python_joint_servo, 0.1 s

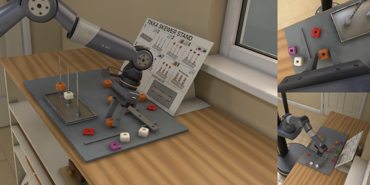R joints 23 65 49 -7 89 -17, 536 -228 39, -41 3 -91, 6 100 1, 43. Torso joints 532. Base. Camera 56 -1072 585, 51 75 -42, 84 -54 6
arm.servo_j([0.394, 1.139, 0.849, -0.126, 1.557, -0.304])
arm.gripper.move(0.043)
torso.move(0.532)
base.move(0.000, 0.000, 0.000)

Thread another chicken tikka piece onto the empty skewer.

arm.servo_j([0.392, 1.139, 0.847, -0.126, 1.560, -0.303])
arm.gripper.move(0.026)
